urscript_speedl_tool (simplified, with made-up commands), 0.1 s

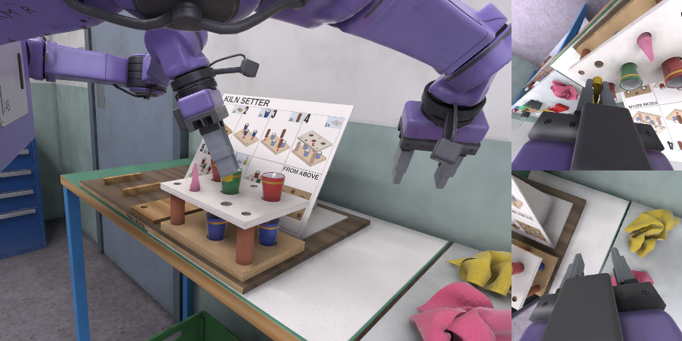R 263 121 505, 12 83 55, 98 0 -21, 52. L -38 130 528, 40 91 -3, 7 0 100, 17. Base. Camera 307, 1 25 97, 100 -6 0

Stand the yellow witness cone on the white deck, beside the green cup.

right: speedl(in_tool([0.000, 0.000, 0.000, 0.00, 0.00, 0.00]), a=5)
right: rq_move(113)
left: speedl(in_tool([0.006, 0.000, 0.007, 0.00, 0.00, 0.00]), a=5)
left: rq_move(255)
set_base([0.000, 0.000, 0.00])
